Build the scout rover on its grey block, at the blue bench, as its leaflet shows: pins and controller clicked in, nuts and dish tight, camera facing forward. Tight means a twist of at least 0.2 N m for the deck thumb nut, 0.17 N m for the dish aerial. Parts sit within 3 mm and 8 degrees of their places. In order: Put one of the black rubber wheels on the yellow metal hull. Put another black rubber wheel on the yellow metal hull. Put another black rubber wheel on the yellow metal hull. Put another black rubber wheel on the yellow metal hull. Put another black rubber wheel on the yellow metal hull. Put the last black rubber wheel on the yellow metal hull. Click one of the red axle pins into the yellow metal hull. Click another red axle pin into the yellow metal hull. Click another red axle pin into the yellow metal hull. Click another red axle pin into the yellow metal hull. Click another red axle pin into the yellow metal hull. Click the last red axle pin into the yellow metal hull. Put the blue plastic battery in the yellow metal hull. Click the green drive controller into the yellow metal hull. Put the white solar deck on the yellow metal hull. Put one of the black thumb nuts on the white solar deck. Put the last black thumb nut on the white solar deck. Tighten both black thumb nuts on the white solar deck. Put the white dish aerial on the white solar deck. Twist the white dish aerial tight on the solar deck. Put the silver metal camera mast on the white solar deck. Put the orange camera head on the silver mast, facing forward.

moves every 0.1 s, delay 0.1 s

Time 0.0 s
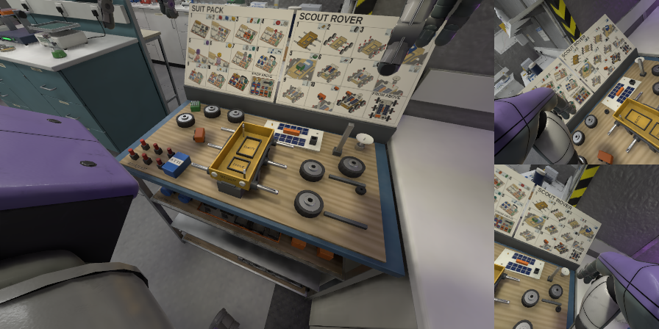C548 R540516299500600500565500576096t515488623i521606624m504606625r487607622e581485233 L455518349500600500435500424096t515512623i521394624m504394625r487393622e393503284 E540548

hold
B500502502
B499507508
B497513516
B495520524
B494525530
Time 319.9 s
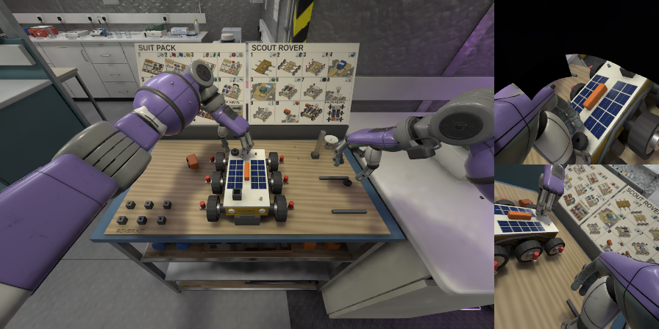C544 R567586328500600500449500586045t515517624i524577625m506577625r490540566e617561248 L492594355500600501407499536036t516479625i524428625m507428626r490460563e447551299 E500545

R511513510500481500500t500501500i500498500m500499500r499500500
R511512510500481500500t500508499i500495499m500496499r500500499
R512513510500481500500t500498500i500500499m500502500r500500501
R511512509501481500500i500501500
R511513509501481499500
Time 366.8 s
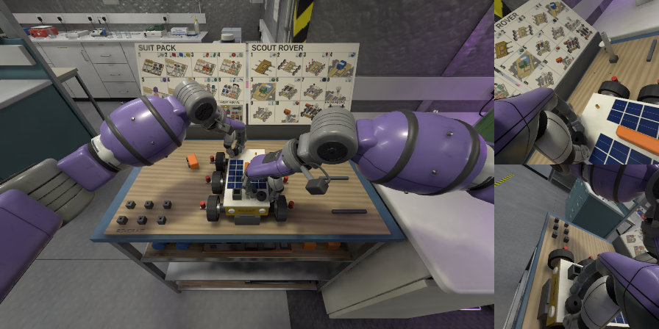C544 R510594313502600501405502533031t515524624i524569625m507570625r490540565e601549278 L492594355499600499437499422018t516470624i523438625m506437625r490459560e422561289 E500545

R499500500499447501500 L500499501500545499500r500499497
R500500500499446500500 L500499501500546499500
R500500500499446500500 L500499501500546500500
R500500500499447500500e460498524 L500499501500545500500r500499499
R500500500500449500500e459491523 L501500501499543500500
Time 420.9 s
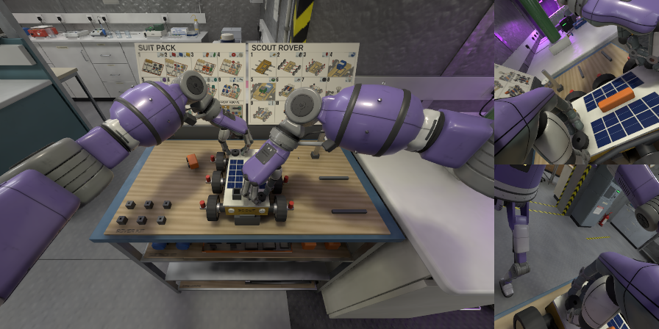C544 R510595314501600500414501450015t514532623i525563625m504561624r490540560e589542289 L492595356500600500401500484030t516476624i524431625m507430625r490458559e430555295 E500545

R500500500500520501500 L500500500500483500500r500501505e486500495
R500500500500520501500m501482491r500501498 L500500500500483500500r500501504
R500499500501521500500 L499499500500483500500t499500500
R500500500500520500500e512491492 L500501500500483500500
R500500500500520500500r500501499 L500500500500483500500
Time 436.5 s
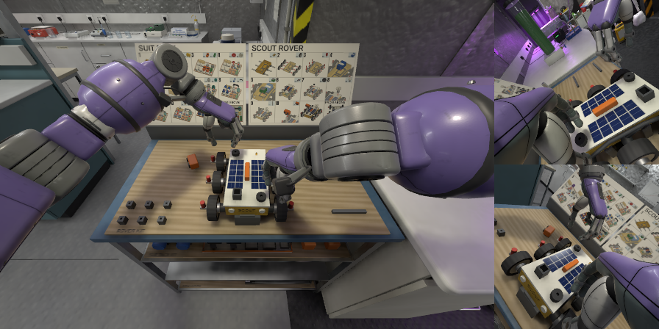C544 R517582309500600500466500594039t515519624i523573625m506574625r490540566e602533280 L484582351500600500400500497040t515481624i524426626m506426625r490460566e423551293 E500545

hold
B504500500
B515500500
L500501501 B526499500
B527499499
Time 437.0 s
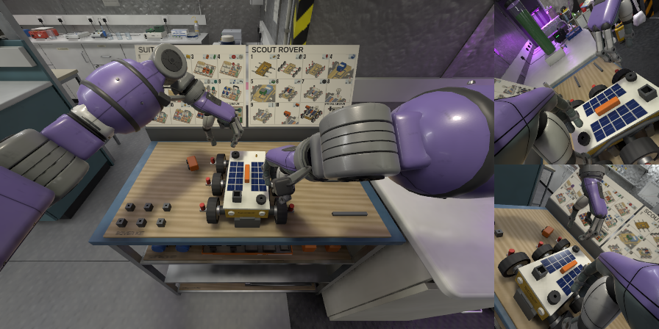C544 R517581309500600501466499594039t515519624i523573625m506574625r490540566e602533280 L484581352500600501400500497040t515481624i524426626m506426625r490460566e423551293 E500545

B517500499
hold
hold
hold
hold
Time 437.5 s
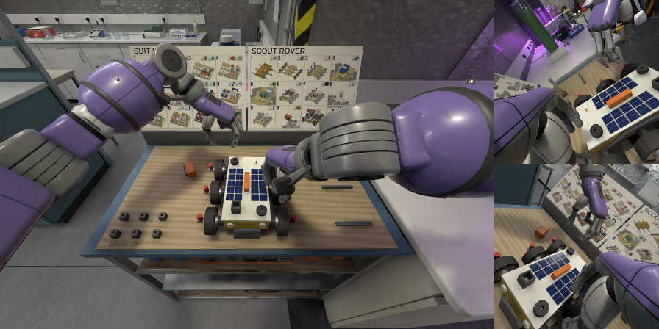C544 R517582309500600500466500594039t515519624i523573625m506574625r490540566e602533280 L484582351500600500400500497040t515481624i524426626m506426625r490460566e423551294 E500545

hold
hold
hold
hold
hold
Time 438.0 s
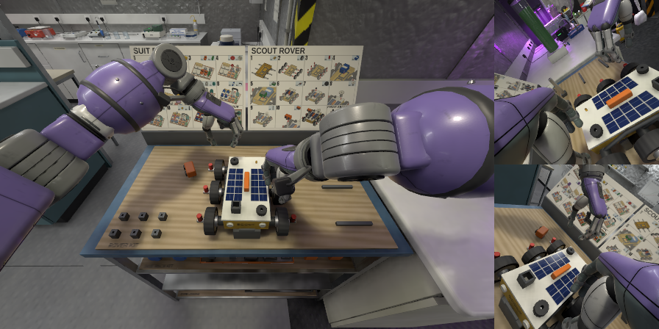C544 R517582309500600500466500594039t515519624i523573625m506574625r490540566e602533280 L484582351500600500400500497040t515481624i524426626m506426625r490460566e423551293 E500545

R506501507500502500500t500498500i501502500m500502500 L493499495500498500500
R512501513500504500500t500493500i501508500m500507500 L486498489500495500500
R519502521500505500500t500487500i500513500m500513500 L478498484500493500500
R524502527500505500500t500484500i500517500m500516500 L473497480500491500500
R530502533500504500500t500487500m500512500 L467496477500489500500
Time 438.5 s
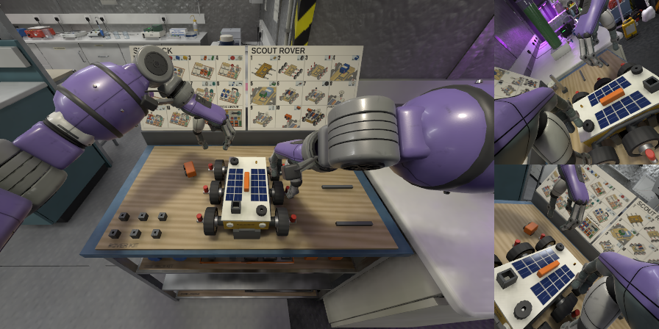C544 R522582314500600500470500595052t515513624i524581626m506581625r490540566e604534277 L479581347500600500400500491040t515480624i524426626m506426625r490460566e416552289 E500545

R533501536500504500500 L463496474499488500500
R536501539500505500500e510498488 L459496471499488500500
R536502540501505500500e507498491 L459495471499487500500
R535502539501504500500 L461495472499487500500
R536503540500504500500 L463496473500488500500
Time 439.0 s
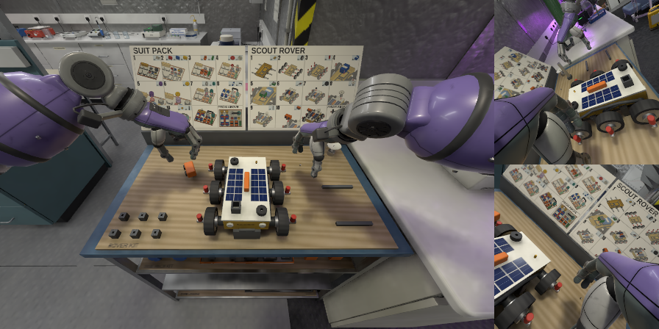C544 R541583335500600500479500598077t514500624i524593625m507593625r490540566e610534271 L457579332500600500406500467040t515481624i524426626m506426625r490460566e394553272 E500545

R536502540500504500500 L467497475500490500500
R535501539501504500500 L473497480499492500500
R536501540501505500500 L478498485499493500500
R536502540501505499500e492499510 L484499489499495500500
R536502540501505499500e490499512 L492499494
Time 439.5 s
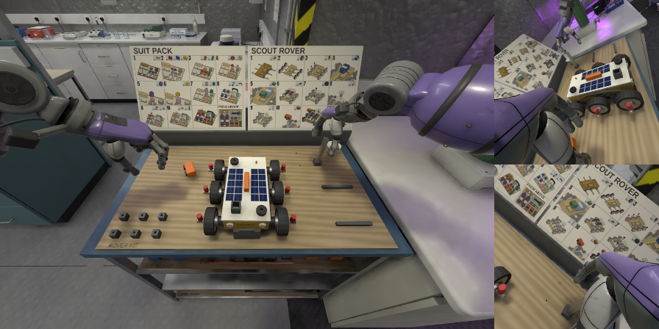C544 R561584356500600499487501599077t514500624i524593625m507593625r490540566e610535271 L442577321500600500413500452040t515481624i524426626m506426625r490460566e381547253 E500545

R535502539501504500500e488501514
R536504540501504500500e484503517 L500500500500500500500e499497499
R535507539500505499500
R530516534500505499500
R523527527501505500500
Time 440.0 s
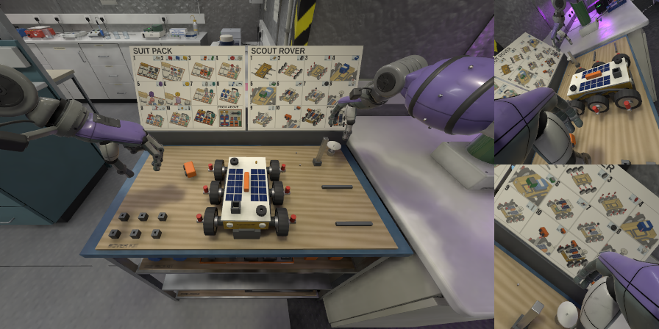C544 R578586375500600499494501600077t514500624i524593625m507593625r490540566e602536280 L441577320500600500413500450040t515481624i524426626m506426625r490460566e380545250 E500545

R515535517501504500500 L500500501
R506534508501503499500
R502530503
R500521501
R500511500
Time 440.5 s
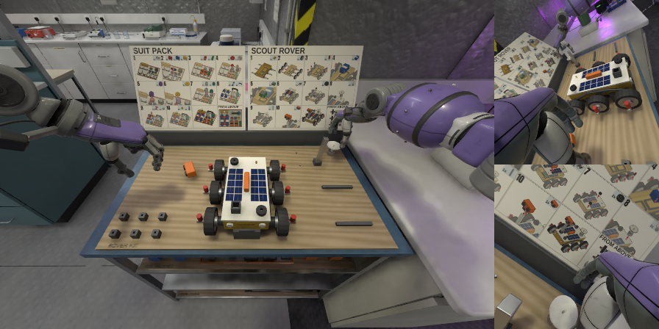C544 R585603383500600499500501600077t514500624i524593625m507593625r490540566e594544286 L441577320500600500413500451040t515481624i524426626m506426625r490460566e380545250 E500545

hold
hold
hold
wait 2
R499500499
hold
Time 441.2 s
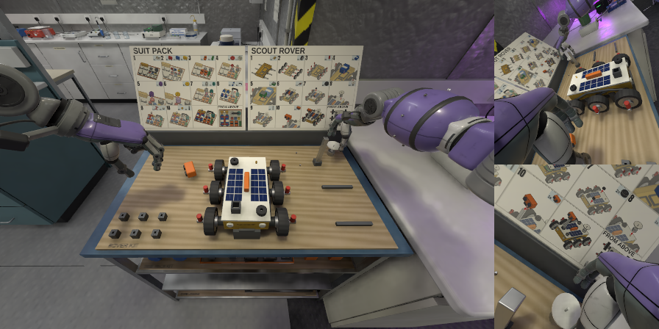C544 R585605383500600500500500600077t514500624i524593625m507593625r490540566e593545286 L441577320500600500413500451040t515481624i524426626m506426625r490460566e380545250 E500545

hold
hold
R500505500500501501500t501506500i500495500m500494500
R500509500t501511500i500489500m500489500
R500511500t500512500i500488500m500488500
R499509500t500511500i500488500m500488500
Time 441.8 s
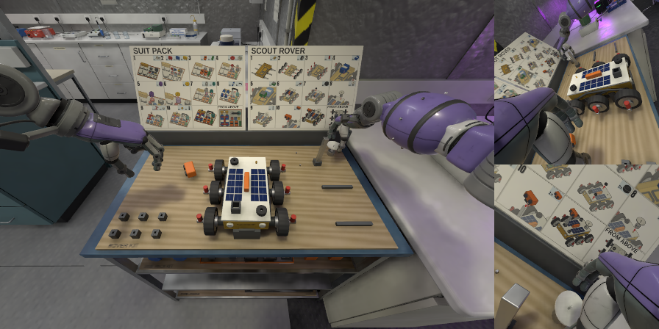C544 R585607383500600500501500600062t515508624i524585626m506585625r490540566e593546285 L441577320500600500413500451040t515481624i524426626m506426625r490460566e380545250 E500545

R499506500t500509500i500495500m500495500
Rt500503500i500495500m500495500
Rt500504499m500497499
Rt501520496i499488498m499489497r500500498
Rt503536490i498482496m499483495r500500497
Rt504539488i498480495m499481494
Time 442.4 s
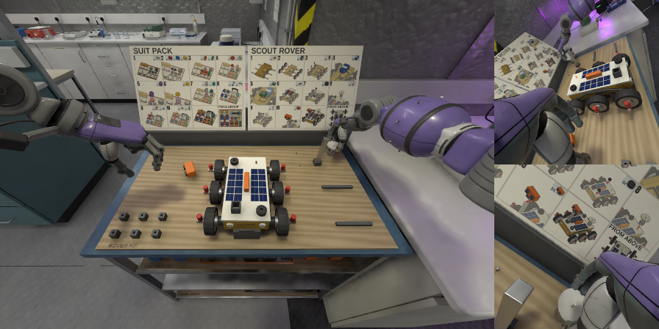C544 R585609383500600500501500600045t515516624i524576625m506576625r490541565e592548286 L441577320500600500413500451040t515481624i524426626m506426625r490460566e380545250 E500545

Ri498480495m500480494r500500497
Rt503533491i498482496m500482495r500500497
R500499500t502526494i498485497m500486496
R500494500t501519497i499490499m500490498r500500497
R499487500t501514498i499493499m500492499
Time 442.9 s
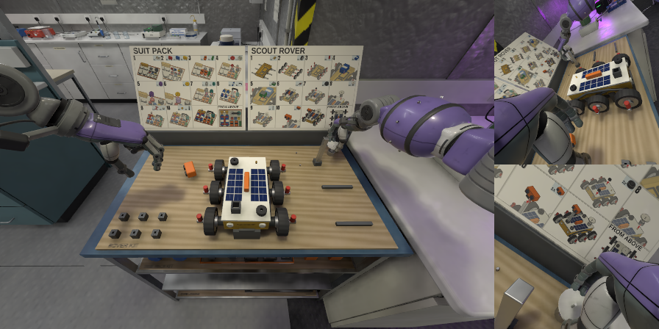C544 R585609383500600500501500600044t515516624i524575625m506576625r490541561e593548286 L441577320500600500413500451040t515481624i524426626m506426625r490460566e380545250 E500545

R496480502501498500500t500510499i499494499m500494499r500501497e503488501
R491475504500497500500t500508499i499496499m500495499
R486468506500496500500t500507499m500496499
R480463506500494500500t501511499i500495500m500495499r500501499
R472460504500490500500t501517498i499493499m500492498
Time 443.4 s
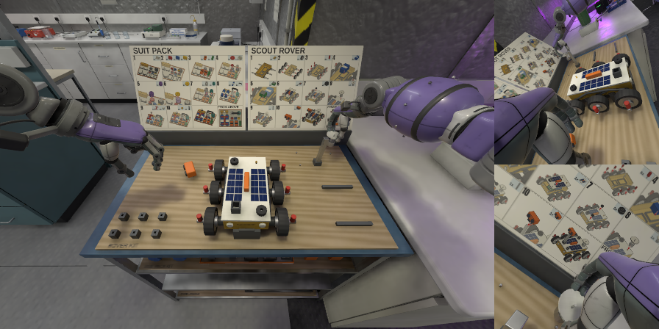C544 R580596384500600500496500600046t515514624i524575625m506576625r490542557e593542286 L441577320500600500413500451040t515481624i524426626m506426625r490460566e380545250 E500545

R465464499499487500500t502524496i499489498m500489497
R459474492499485500500t501522496r500501499
R454483486500482500500t501520496i499491498m500490497e502492499
R455494481500481500500t501517497i499492499m500491498e504496498
R455498479499481500500t501516498m500492498e501499499
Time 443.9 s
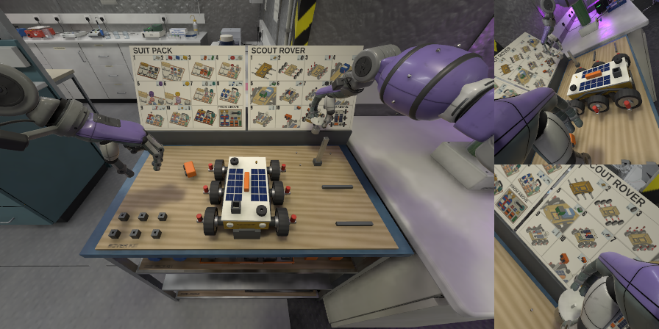C544 R562582382500600500473500596045t515515624i524575625m506575625r490543556e591536288 L441577320500600500413500451040t515481624i524426626m506426625r490460566e380545250 E500545

R454500478499481500500i499493499e498502501
R454500479499481501500t501515498e496502502
R456501479499481501500t501514498m500493498
R454500478499481500500i499494499
R454499476499481500500t501513498
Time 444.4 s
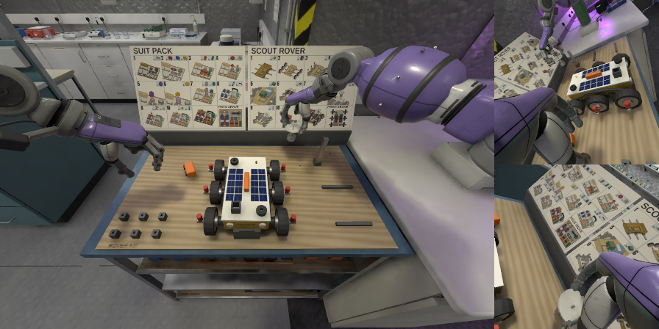C544 R538582371500600499441501581045t515515624i524575625m506576625r490543556e590536289 L441577320500600500413500451040t515481624i524426626m506426625r490460566e380545250 E500545

R455498474499482500500
R458496469499484501500t501514498e495498503
R462494466500486501500t501516498i499493499
R470495467500489500500t501518498i499492499m500492498
R476498471499492500500t501518497
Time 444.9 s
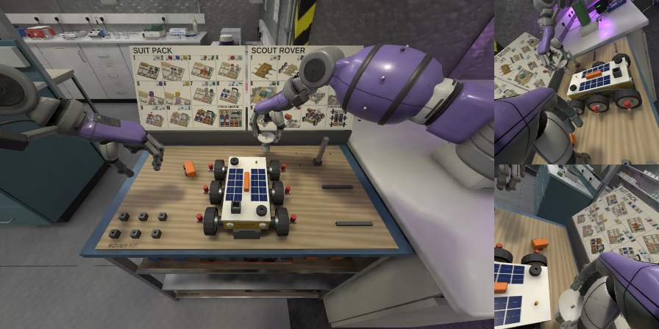C544 R513580354501600499418501557045t515515624i524575625m506575625r490543556e587536291 L441577320500600500413500451040t515481624i524426626m506426625r490460566e380545250 E500545

R485506481499496500500t501517498
R493512491t501515498i499493499
R498509496500499501500t501514498m500493498
R500504499t501513498i499494499
hold
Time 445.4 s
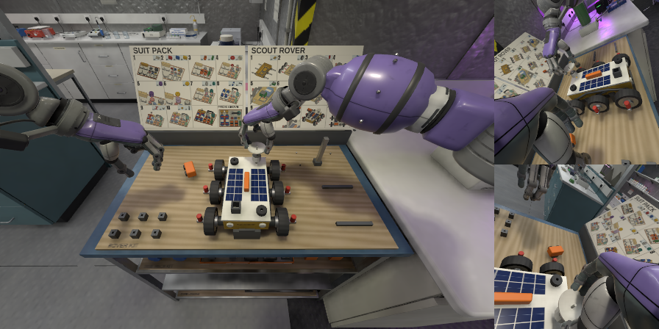C544 R508583347501600499415502552045t515515625i524575626m506575625r490543556e587538290 L441577320500600500413500451040t515481624i524426626m506426625r490460566e380545250 E500545

hold
Rt501515498i499493499
R499501500500500499500t501517498
R499502500m500492498
R499503500
R500504500t501515498
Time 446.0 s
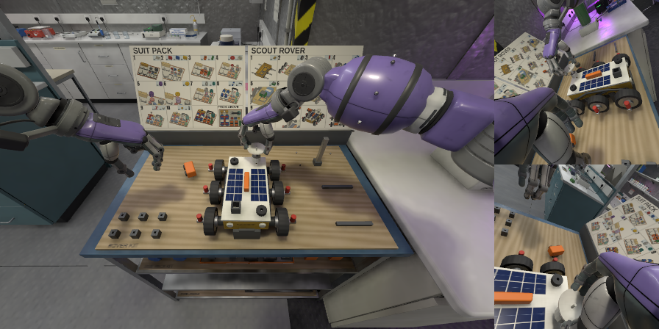C544 R508583347501600499415502552045t515515625i524575626m506576625r490543556e586538291 L441577320500600500413500451040t515481624i524426626m506426625r490460566e380545250 E500545

R500504500
R500504500
R500500500t501513498i499494499m500493499
hold
hold
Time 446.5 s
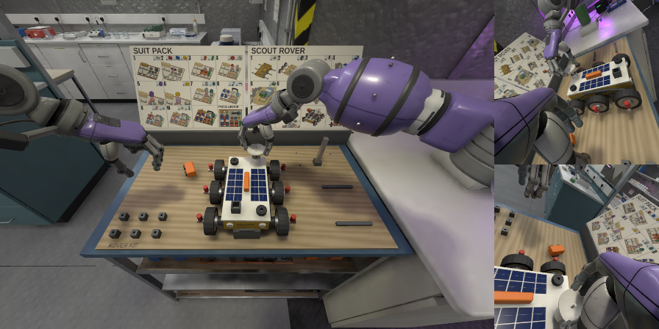C544 R507584347501600499415502552046t515515625i524575626m506576625r490543556e586538291 L441577320500600500413500451040t515481624i524426626m506426625r490460566e380545250 E500545

hold
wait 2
R500497500t501515498
R500495500
hold
hold
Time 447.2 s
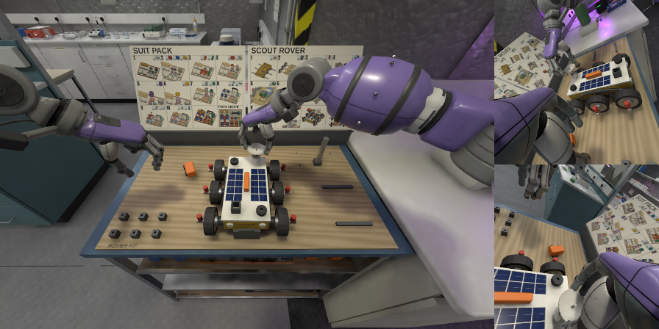C544 R507583347501600499415502552046t515515624i524575626m506576626r490543556e586538291 L441577320500600500413500451040t515481624i524426626m506426625r490460566e380545250 E500545

R500499500
hold
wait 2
R501501500
R501502500501500500500
R501503500502500500500
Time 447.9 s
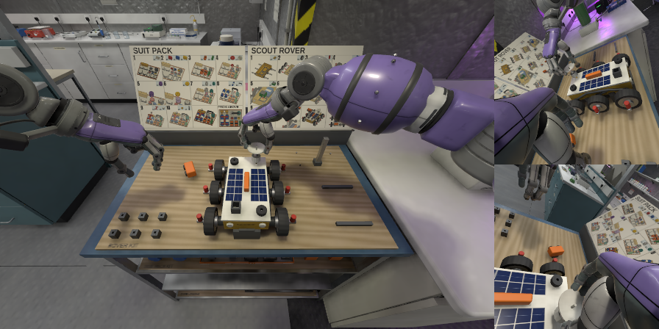C544 R508583347501600499415502552046t515515624i524575626m506576626r490543556e586538291 L441577320500600500413500451040t515481624i524426626m506426625r490460566e380545250 E500545

R500504500
R500505500
R500505500
R500504500
R500504500
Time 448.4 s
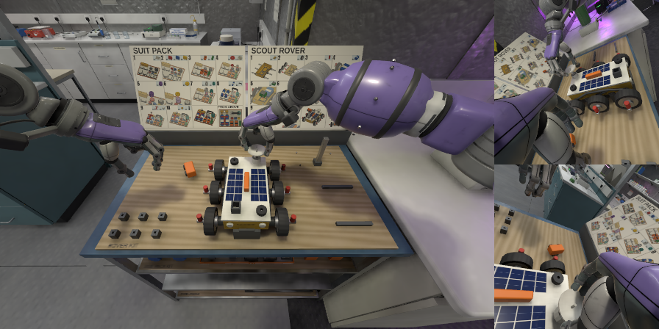C544 R508585347501600501415501552046t515515624i524575626m506576626r490543556e587539290 L441577320500600500413500451040t515481624i524426626m506426625r490460566e380545250 E500545

R500503500t501514498
R500499500
hold
hold
hold
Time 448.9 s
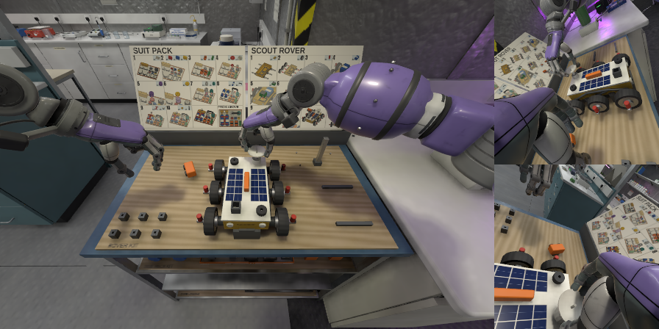C544 R508585347501600501415501552046t515514624i524575625m507575626r490543556e587539290 L441577320500600500413500451040t515481624i524426626m506426625r490460566e380545250 E500545

hold
hold
R500500501500508500500
R500501500500517500500
R500501500500530500500
R500501500500540500500
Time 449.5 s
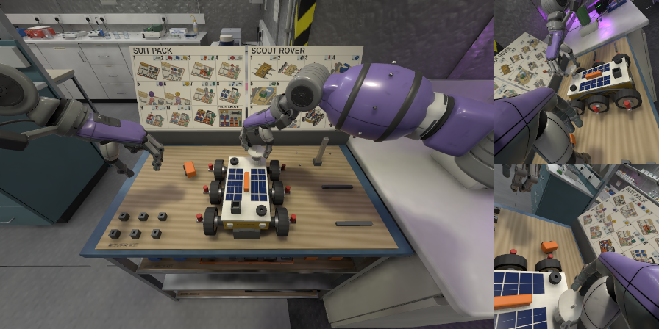C544 R508586347501600500425501566046t515515624i524575625m507575626r490543556e588539290 L441577320500600500413500451040t515481624i524426626m506426625r490460566e380545250 E500545

R500501500500544500500
R500501500501545500500t501513498i500495499
R500501500501546500500e475497512
R500501500500547500500
R500501500500547500500
